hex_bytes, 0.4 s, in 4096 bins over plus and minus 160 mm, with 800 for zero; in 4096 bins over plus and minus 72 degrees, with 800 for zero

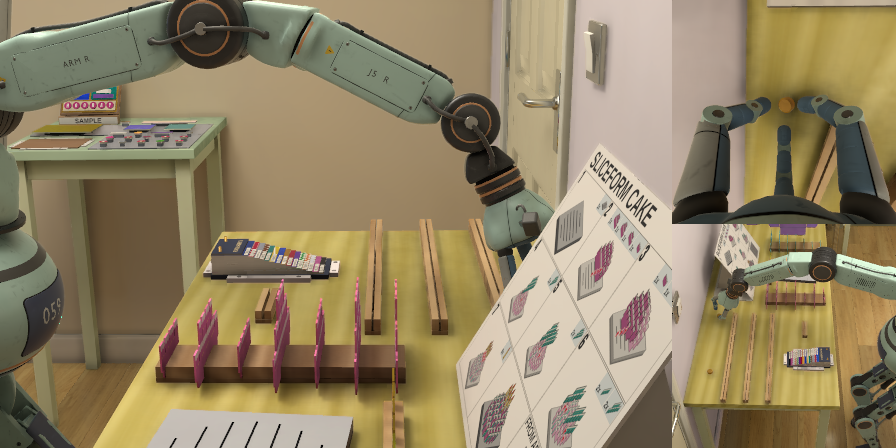R 269 424 1108, 42 88 -21, -78 47 40, 36, tips 0 -26 147, 23 13 147, -22 13 146. Base. Camera 463, -1 27 96, 100 2 0

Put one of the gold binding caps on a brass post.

8047C790F800800800BF5800800800800800800800800800800800800
